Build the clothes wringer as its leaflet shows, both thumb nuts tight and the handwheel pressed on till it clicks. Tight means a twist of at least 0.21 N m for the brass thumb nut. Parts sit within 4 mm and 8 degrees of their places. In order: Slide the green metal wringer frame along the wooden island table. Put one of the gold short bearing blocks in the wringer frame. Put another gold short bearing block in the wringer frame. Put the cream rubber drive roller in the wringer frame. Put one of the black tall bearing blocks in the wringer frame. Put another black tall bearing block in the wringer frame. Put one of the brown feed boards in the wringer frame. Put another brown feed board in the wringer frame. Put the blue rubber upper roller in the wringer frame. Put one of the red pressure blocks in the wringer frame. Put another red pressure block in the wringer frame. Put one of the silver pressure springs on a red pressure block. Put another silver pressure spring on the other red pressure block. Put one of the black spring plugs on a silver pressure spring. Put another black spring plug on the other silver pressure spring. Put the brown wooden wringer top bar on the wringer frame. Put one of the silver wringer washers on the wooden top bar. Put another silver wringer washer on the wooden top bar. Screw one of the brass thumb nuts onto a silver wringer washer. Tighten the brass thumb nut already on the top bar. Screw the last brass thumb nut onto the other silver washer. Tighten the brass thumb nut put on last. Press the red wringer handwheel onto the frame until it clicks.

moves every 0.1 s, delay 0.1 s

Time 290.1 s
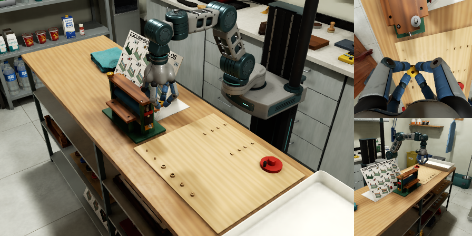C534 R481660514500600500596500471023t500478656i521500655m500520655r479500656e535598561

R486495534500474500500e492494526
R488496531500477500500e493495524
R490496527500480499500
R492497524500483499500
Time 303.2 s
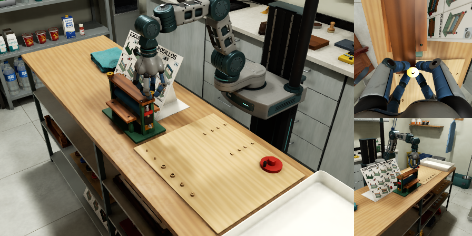C534 R471666539500600500596500473026t500478658i522500658m500522658r478500658e532594578

R500500500500561500500t500513494i481500490m500484491r519500491
R500499500500561500500t500512495i482500491m500485492
R500499500500560500500t500511495
R500499500500560500500
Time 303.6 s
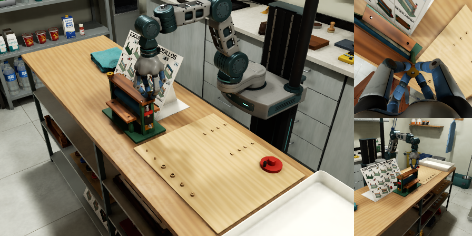C534 R471666539500600500539500408023t500479657i520500658m500521657r479500657e533594576

R500499500500561500500r517500492e506502490
R500499500500561500500
R500499500500561501500
R500499500500560500500
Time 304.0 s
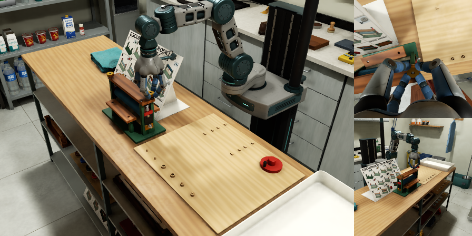C534 R471666539500600500453500412023t500479657i520500658m500521657r479500657e535595572

R500499500500560500500
R500499500500560500500
R500499500500561500500
R500499501500561500500
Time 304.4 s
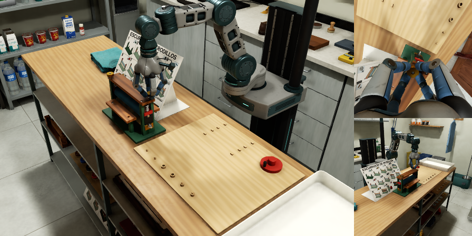C534 R471666539500600500402500481023t500479657i520500658m500521657r479500657e537596570

R500499501500560501500
R500499500500560501500
R500499501500561501500
R501499501500561500500
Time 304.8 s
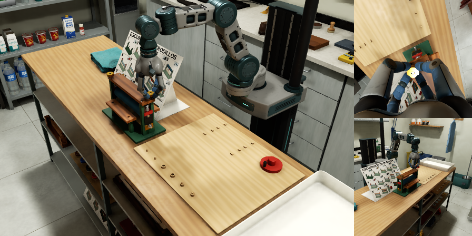C534 R471666539500600500424500565023t500479657i520500658m500521657r479500657e537597568

R501499500500561500500
R500499500500560500500
R501499500500560501500
R501499500500561501500
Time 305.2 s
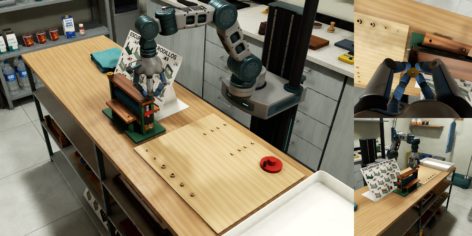C534 R471666539500600500503500600023t500479657i520500658m500521657r479500657e538598566

R501499500500557501500
R501499500500536500500
hold
hold
